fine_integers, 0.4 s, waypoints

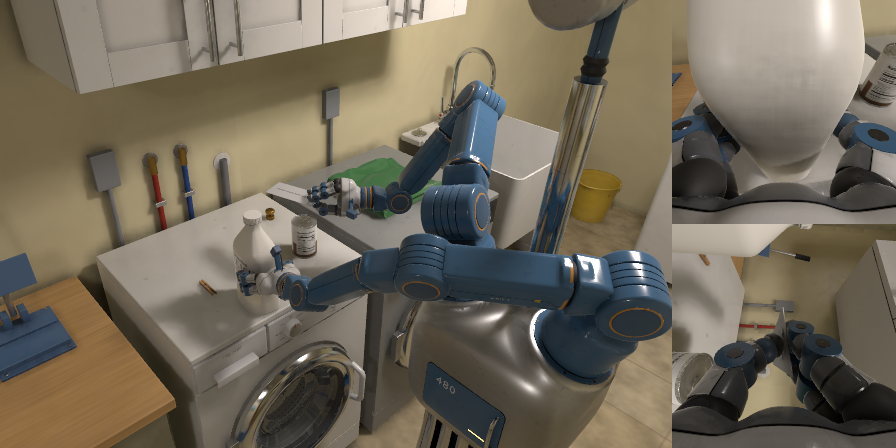R 50 -590 235, 76 -65 0, 0 0 100, 0, tips 0 -11 115, 15 7 119, -15 8 120. L 258 -550 116, -10 -95 -31, -100 10 1, 81, tips 0 51 116, 15 -53 117, -15 -51 118. Camera 847 340 932, -58 -62 -54, -74 68 2
4995,-59000,23539,14654,6770,6788,0,0,-1080,11524,1525,724,11931,-1497,823,11974,25813,-55030,11612,13554,-14889,9764,8068,0,5137,11578,1535,-5259,11730,-1512,-5123,11754

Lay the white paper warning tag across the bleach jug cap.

13518,-55562,31365,13809,8836,8856,0,0,-484,11174,1525,292,11698,-1496,431,11720,25781,-54989,11639,13548,-14892,9768,6611,0,4471,11584,1527,-4649,11752,-1518,-4616,11784
